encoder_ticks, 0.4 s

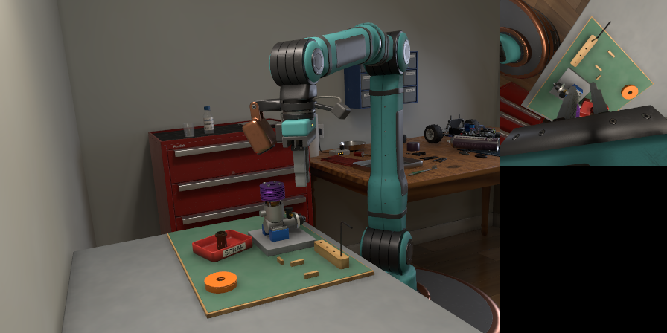R joints -38 -7 104 0 83 73, 475 323 172, 0 -1 -100, 56 83 -1, 24. Camera 803 1072 372, -28 -94 -20, -95 30 -8
1614,1970,3226,2044,2998,2873,24

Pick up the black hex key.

1547,1989,3219,2047,2985,2299,24
